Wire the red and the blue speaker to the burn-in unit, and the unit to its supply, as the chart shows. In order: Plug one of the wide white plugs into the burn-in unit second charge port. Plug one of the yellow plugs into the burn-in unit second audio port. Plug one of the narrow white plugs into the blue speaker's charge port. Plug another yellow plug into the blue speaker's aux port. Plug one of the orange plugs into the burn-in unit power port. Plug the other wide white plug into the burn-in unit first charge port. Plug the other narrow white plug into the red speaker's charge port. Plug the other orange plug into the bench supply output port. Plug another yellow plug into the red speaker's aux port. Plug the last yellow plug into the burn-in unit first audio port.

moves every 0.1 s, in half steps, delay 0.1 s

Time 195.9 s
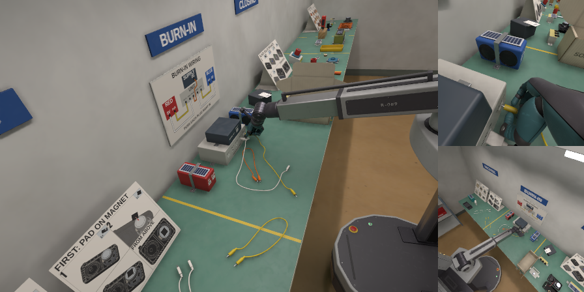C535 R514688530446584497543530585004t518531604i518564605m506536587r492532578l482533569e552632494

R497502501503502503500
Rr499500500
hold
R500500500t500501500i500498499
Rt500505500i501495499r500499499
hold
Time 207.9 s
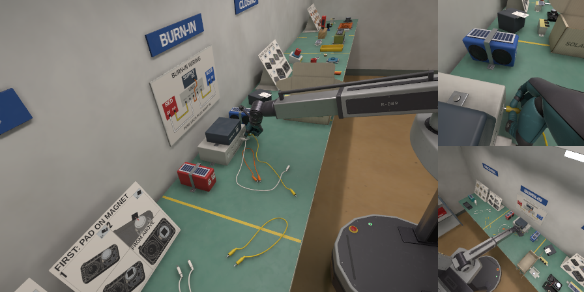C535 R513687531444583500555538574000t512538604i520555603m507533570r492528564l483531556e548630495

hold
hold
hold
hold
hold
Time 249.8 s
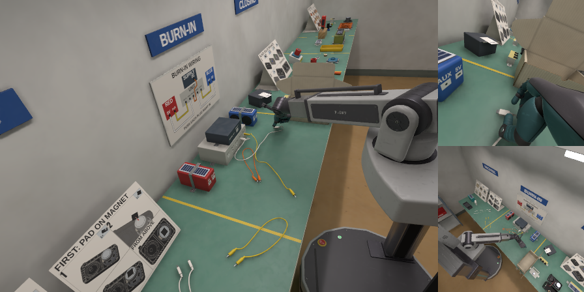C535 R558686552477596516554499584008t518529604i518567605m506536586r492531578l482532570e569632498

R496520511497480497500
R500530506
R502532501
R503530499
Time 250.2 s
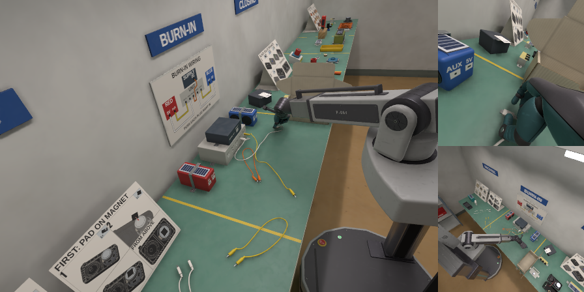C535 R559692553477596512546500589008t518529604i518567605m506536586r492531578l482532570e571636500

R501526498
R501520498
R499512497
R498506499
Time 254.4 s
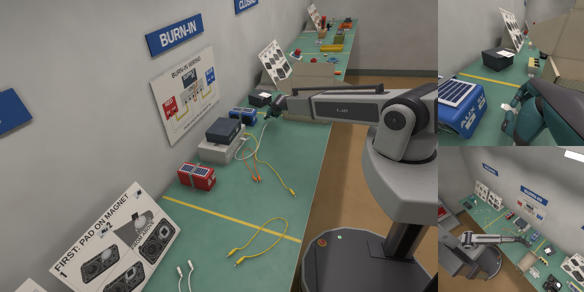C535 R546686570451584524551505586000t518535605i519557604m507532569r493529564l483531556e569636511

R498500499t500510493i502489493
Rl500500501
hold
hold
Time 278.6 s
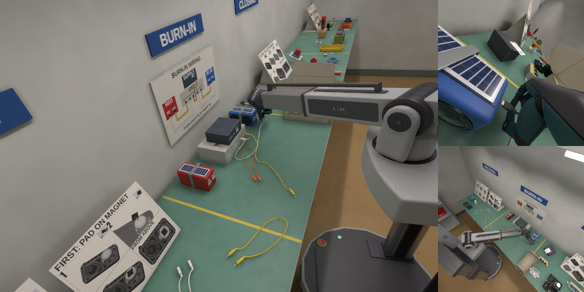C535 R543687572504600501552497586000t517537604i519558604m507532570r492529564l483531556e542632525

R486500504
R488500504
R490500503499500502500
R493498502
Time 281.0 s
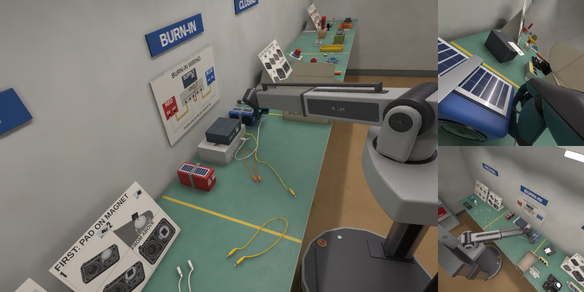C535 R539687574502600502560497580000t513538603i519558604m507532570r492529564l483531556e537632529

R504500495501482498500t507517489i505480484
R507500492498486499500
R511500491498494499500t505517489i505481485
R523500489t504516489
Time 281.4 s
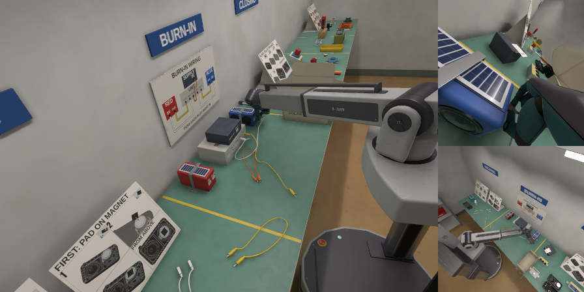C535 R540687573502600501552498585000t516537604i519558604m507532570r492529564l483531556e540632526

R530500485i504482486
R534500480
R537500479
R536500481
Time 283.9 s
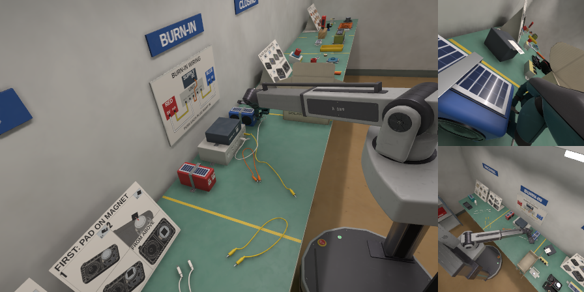C535 R539687574503600500560498580000t515537604i519558604m507532570r492529564l483531556e537632529

hold
R496500501507498511500
R496500501513498524500
R496500501515500530500
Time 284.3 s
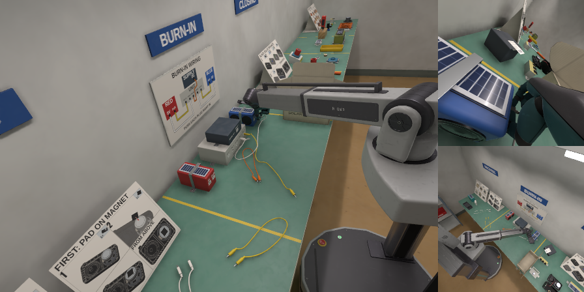C535 R539688574500600502560499580000t515537604i519558604m507532570r492529564l483531556e538632528

R496500501515500530500
R494500500515500530500
R494500500515500530500t506516490i504482487
R496500501517500531500
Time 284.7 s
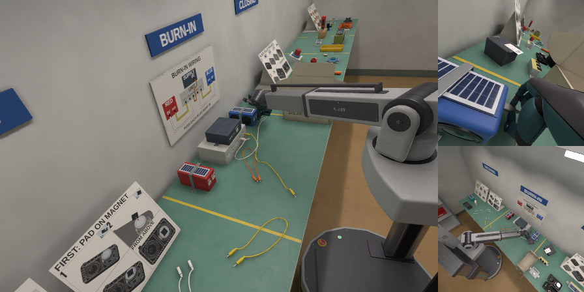C535 R538688574475596514559504580000t514537604i519558604m507532570r492529564l483531556e550633522

R496498501516500529500
R496496501509500518500t505516489
hold
hold
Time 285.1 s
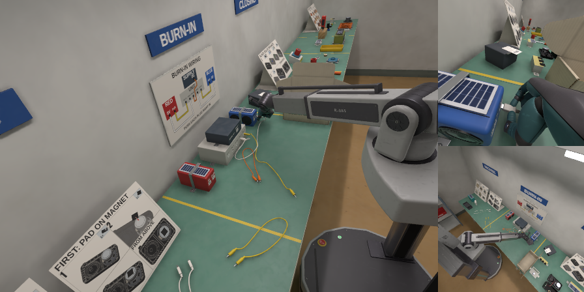C535 R537688575461589521559507581000t514537604i519558604m507532570r492529564l483531556e555635519

R496496499502500501500t506515490i504483488
Rt505512492i503486490
R498494499t505510494i503488492
Rt504508495i502489493
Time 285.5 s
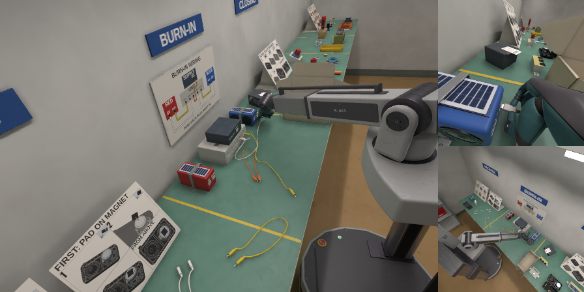C535 R537688575460589522559506581000t514537604i519558604m507532570r492529564l483531556e555635518

R498494499t504507495i502490494
Rt504506495
Rt504506496i500491495
Rt504506496i502491495
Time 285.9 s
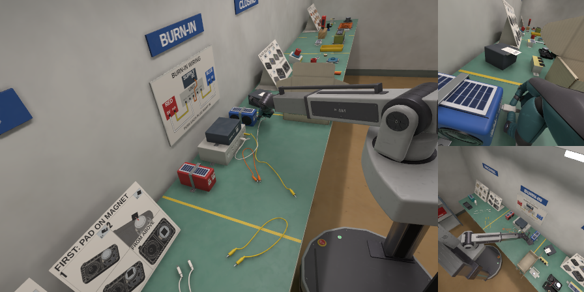C535 R537687575460589522559506581000t514536605i519558604m507532570r492529564l483531556e555635518

Rt503505496i501492495
hold
hold
hold
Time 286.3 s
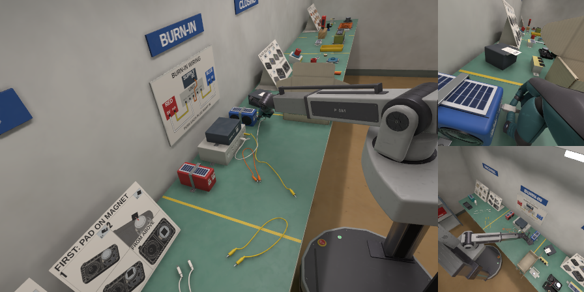C535 R537687575460589522559506581000t515536605i519558605m507532570r492529564l483531556e555635518

hold
hold
Rt503505497
hold
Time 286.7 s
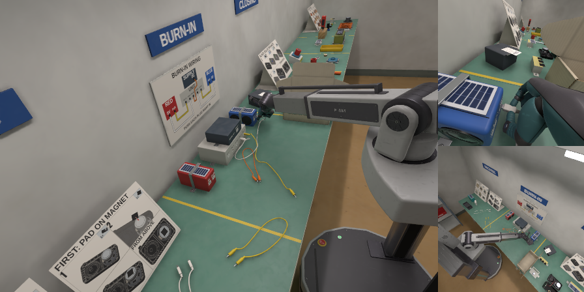C535 R537687574460589522559506581000t515536605i519558605m507532570r492529564l483531556e555635518

hold
Rt502507495i502491494m500500501l501500502
Rt503513492i503485490m500500503r500501500l501500503
R500498500t504520486i505480484
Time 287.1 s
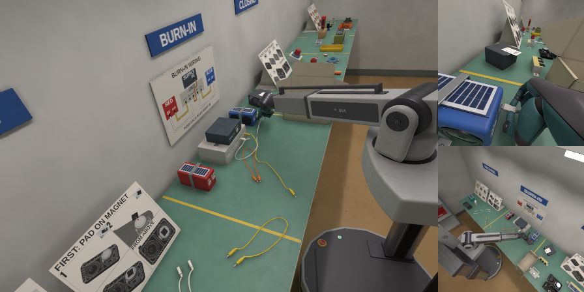C535 R537687574460589522559506581000t516536605i519558604m507532571r492529564l483531557e555635518

R501498498i505480484m500500501r500500499l501500501
R505500498t504521485m500500499
R508500494m500500498
R508500494
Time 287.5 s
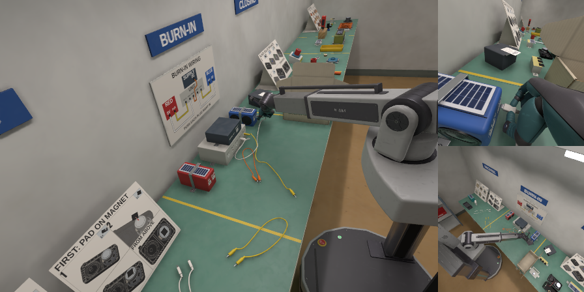C535 R539687574460589522559506581000t515536605i519556603m507532571r492529565l483531557e556635517

R506500496
R503500497
hold
hold
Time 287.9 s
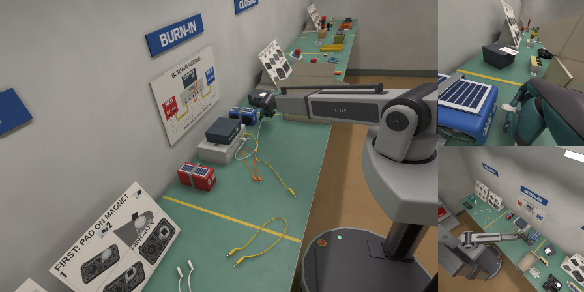C535 R540687573460589522559506581000t515536605i519556603m507532570r492529565l483531557e557635517

hold
R495500502489492501500
R492502506480486502500
R491500508485488501500
R492498506
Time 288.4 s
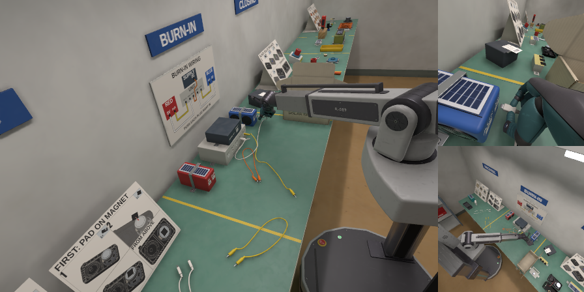C535 R539687574459590514554512583000t515536605i519556603m507532570r492529565l483531557e558633520

R492498504
R493500502
R493500502
R493500502
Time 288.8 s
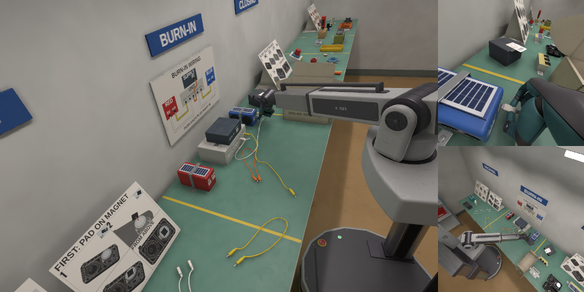C535 R538687574458590510552515584000t515536605i519556603m507532570r492529565l483531557e558632522

R493500502498504499500
R493500502498506499500
R493502502
R493502502500502500500
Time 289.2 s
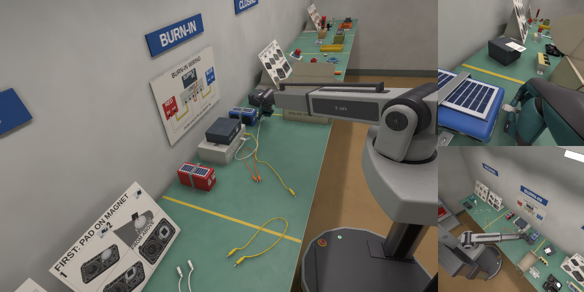C535 R537687575459590511554515583000t514536605i519556603m507532570r492529565l483531557e557632523

hold
hold
R494500500t507522483i505480484r499500498
R494498500498500499500t507523482i505479483
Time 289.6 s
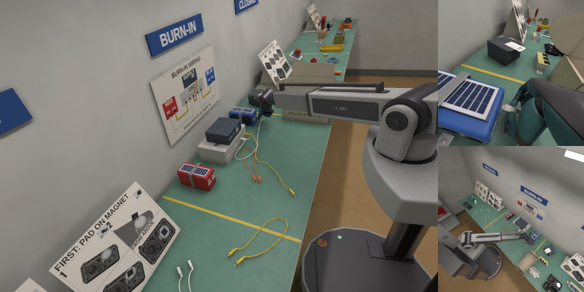C535 R537687575459590511555515582000t514536605i519556603m507532570r492529565l483531557e556632523

R491500501496508501500
R489502502493514502500i505479482r500500498
R486502504493516502500
R485502506493512502500
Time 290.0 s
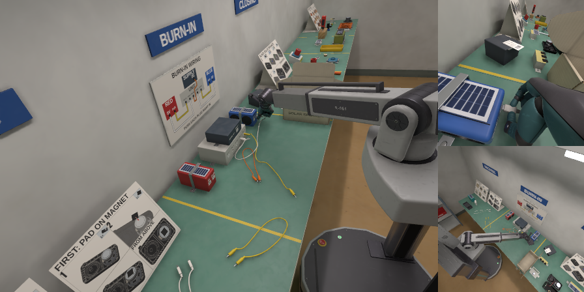C535 R537687575458590511560519577000t513536605i520556603m507532570r492529564l483531557e554631525

R486502504496506501500
hold
hold
R488504504
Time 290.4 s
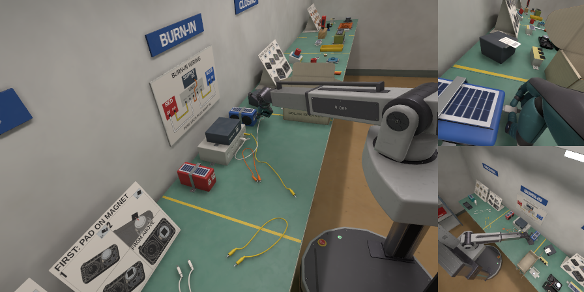C535 R536687575458590510564521574000t512537605i520556602m507532570r492529564l483531557e553631525

hold
R484506505
R481506506
hold
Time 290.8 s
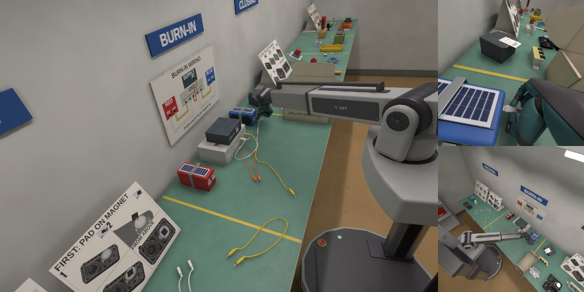C535 R536687575458590511564521574000t512537605i520556602m507532570r492529564l483531557e553632526

hold
Rt509523481i505480485
hold
hold
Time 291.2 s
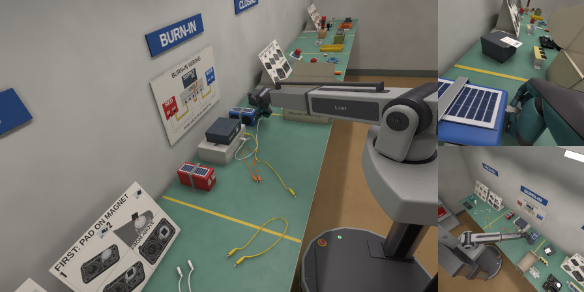C535 R535688576458590510564521574000t512537605i520555601m507532570r492529564l483531557e552631526

R486502504
R484502503
R484502505
R484504505
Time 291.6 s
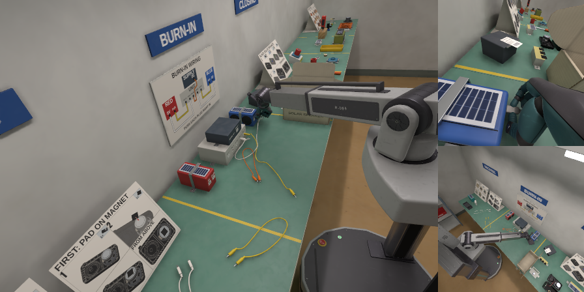C535 R535687576458590510564521574000t511537605i520555601m507532570r492529564l483531557e552631526

hold
R486502504
hold
hold
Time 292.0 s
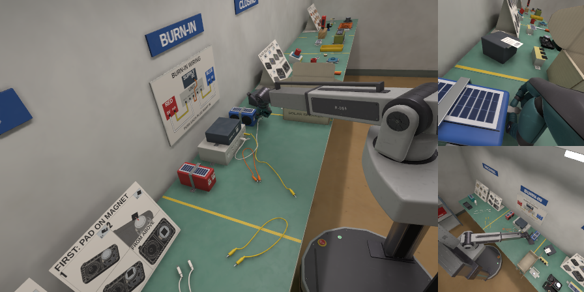C535 R535687576458590510564521574000t511537605i520555601m507532570r492529564l483531557e552631527

R491502501
R494502498
R499500497
R501500496
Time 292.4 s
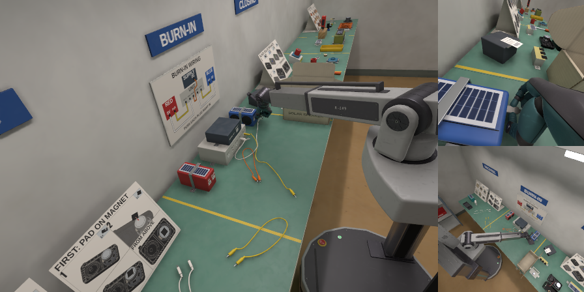C535 R535687576458590510563521574000t512537606i520555601m507532570r492529564l483531557e552631526

R501500496
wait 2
Rt508524480
R499498497t506518485i503486490m500500503r499500502l500500502
R503492497t504505493i500499499m500501506r500499506l500501509
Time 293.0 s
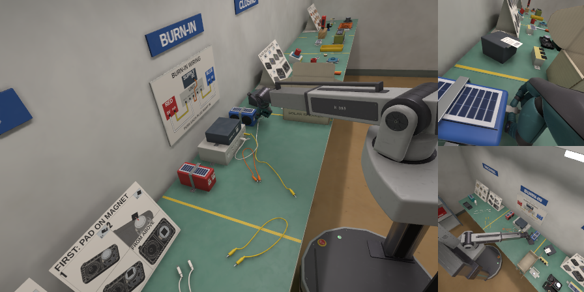C535 R535687575458590510563521574000t513536606i520555602m507532570r492529564l483531557e552631526

R508482496t504496499i498509503m499503513r499501509l500501509
R515470494t504493499i498510503m500502509r500502508l500501511
R519460494t503492500i498508502r499502506
R526456492t502496499i500504501m500501503
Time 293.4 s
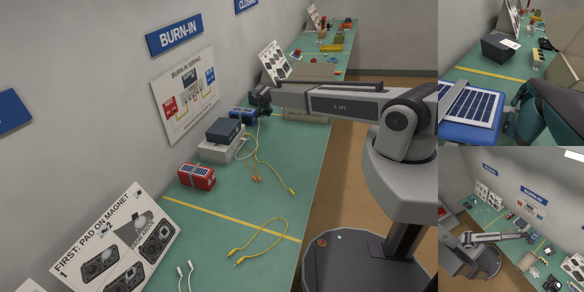C535 R538683575458590510563521574003t517531605i518564605m507534582r492530575l482531567e555626525

R531454490t501500499i500501500m499501503r500501502l500501502
R525458489t500501499i500499500r500501501l500501502
R513470494m500501503
R504484499
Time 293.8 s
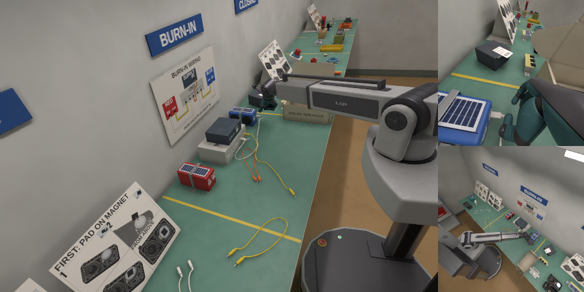C535 R543674573458590510563521574006t518530604i518566605m506535585r491531578l482532570e560619522

R500494500m500501502
hold
hold
R501478498
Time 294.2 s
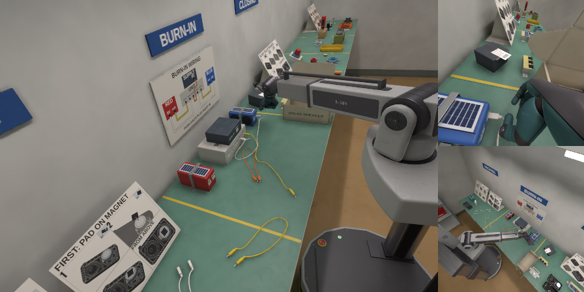C535 R544672573458590510563521574006t518530604i518566605m506536587r491532579l482532571e560618522

R503454497
R508434494
R513416494
R518400489
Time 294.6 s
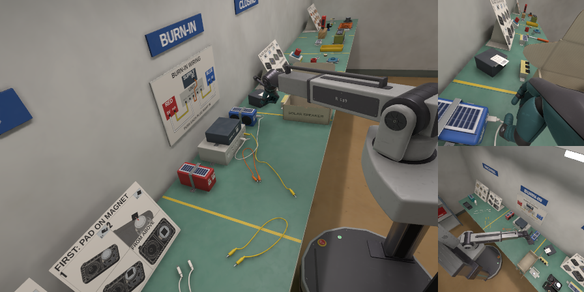C535 R546659572458590510564521574006t518530604i518566605m506536587r491532579l482532571e562607521

R521390488
R522386486
R524386487
R524388487
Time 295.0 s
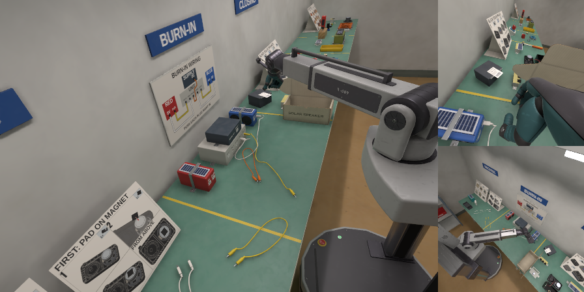C535 R550637569458590510564521574006t518530604i518566605m506536587r491532579l482532571e566591519

R523390489
R518404489
R516420491
R511438493
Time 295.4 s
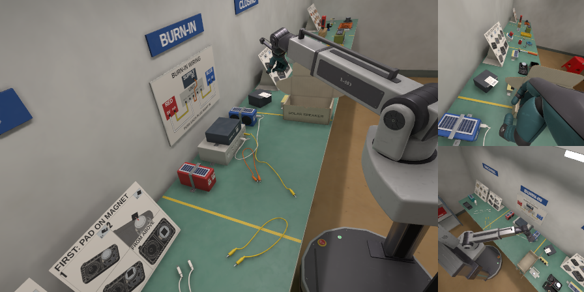C535 R555615567458590510564521574006t518530604i518566605m506536587r491532579l482532571e570572516

R508456496
R503478499
R498494499
hold
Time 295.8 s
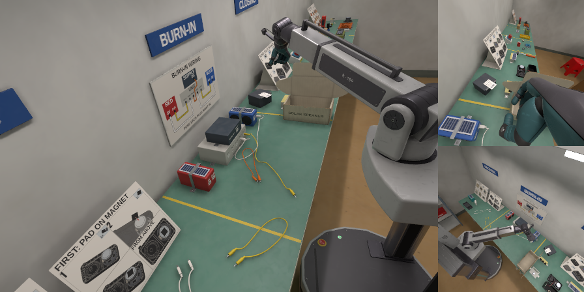C535 R557607566458590510564521574006t518530604i518566605m506536587r491532579l482532571e572563515

hold
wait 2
B498498500
B493494500
B486488500
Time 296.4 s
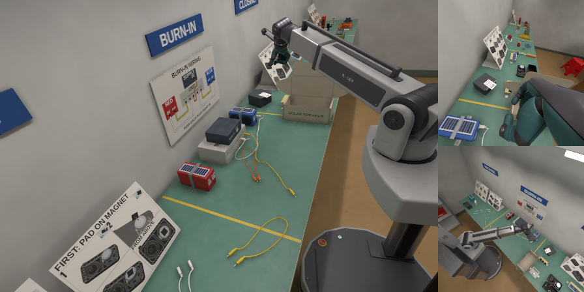C535 R558607566458590510564521574006t518530604i518566605m506536587r491532579l482532571e574563516

B479481500
B473475500
B467470500
B463466500
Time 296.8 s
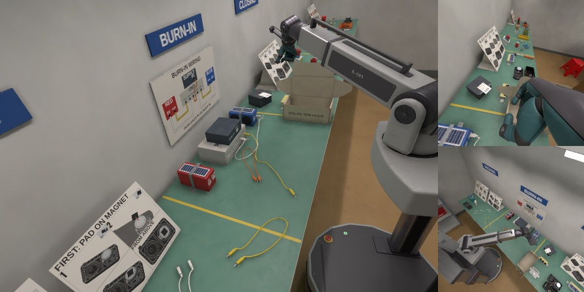C535 R569607572458590510564521574006t518530604i518566605m506536587r491532579l482532571e583564521

B460464500
B458463500
B459463500
B461464500
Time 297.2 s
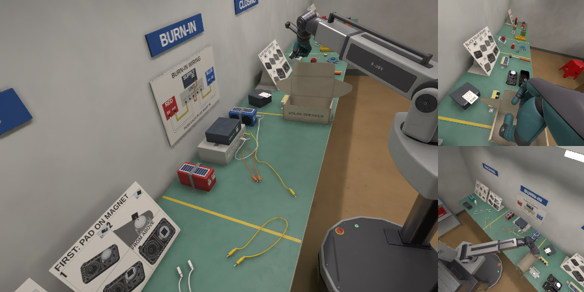C535 R593607585458590510564521574006t518530604i518566605m506536587r491532579l482532571e608563534

B463467500
B467471500
B473476500
B480482500
